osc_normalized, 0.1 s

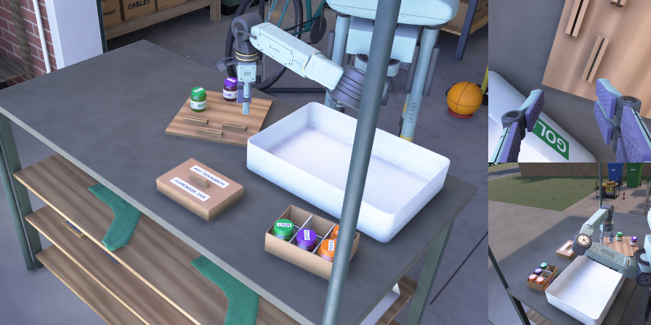R 422 -360 131, 0 0 -100, -92 -38 0, 57. Base. Camera 1828 72 957, -78 -24 -58, -31 95 3

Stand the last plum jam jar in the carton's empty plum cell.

[-0.128, -0.070, -0.001, 0.000, 0.000, 0.000, 0.04, 0.000, 0.000, 0.000]
